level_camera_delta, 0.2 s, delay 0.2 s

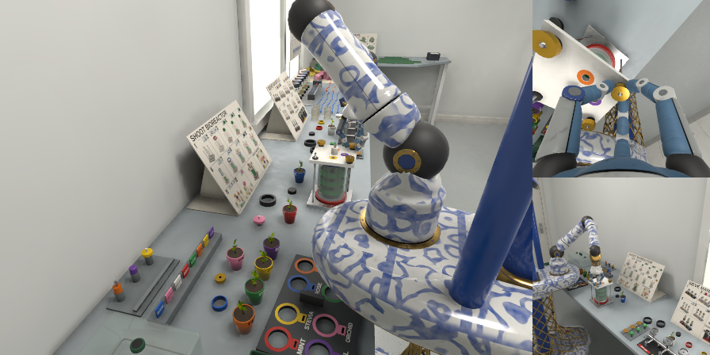R 276 405 956, -1 100 0, 98 1 -18, 21, tips 0 -19 146, 15 8 146, -14 12 146. Base. Camera 602, -1 48 88, 100 2 0

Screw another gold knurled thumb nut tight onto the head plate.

R498500497498607500485t500510496i485495492m510487493 B500500500
